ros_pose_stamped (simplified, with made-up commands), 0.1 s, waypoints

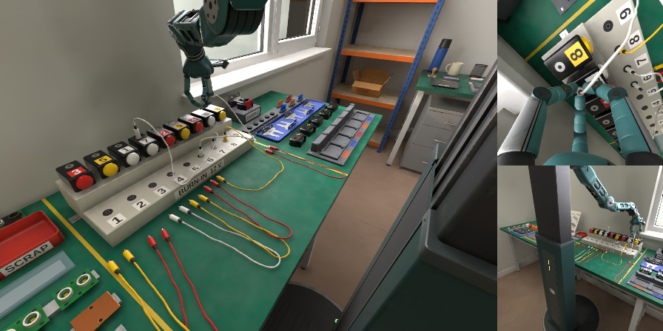R 581 -229 158, -1 -1 -100, -44 90 -1, 11, tips 0 -13 152, 12 7 152, -12 7 152. Base. Camera -12 304 442, 48 -66 -58, -80 -60 2
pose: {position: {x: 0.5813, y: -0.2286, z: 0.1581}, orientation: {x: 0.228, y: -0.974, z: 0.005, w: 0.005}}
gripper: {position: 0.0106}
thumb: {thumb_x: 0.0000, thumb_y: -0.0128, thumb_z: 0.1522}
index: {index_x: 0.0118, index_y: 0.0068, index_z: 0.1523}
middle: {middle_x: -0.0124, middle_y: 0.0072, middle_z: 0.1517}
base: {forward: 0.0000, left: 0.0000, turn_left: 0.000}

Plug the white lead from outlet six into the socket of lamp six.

pose: {position: {x: 0.5819, y: -0.2290, z: 0.1582}, orientation: {x: 0.227, y: -0.974, z: 0.005, w: 0.005}}
gripper: {position: 0.0000}
thumb: {thumb_x: 0.0000, thumb_y: -0.0088, thumb_z: 0.1504}
index: {index_x: 0.0069, index_y: 0.0039, index_z: 0.1497}
middle: {middle_x: -0.0092, middle_y: 0.0058, middle_z: 0.1501}
base: {forward: -0.0004, left: 0.0000, turn_left: 0.000}
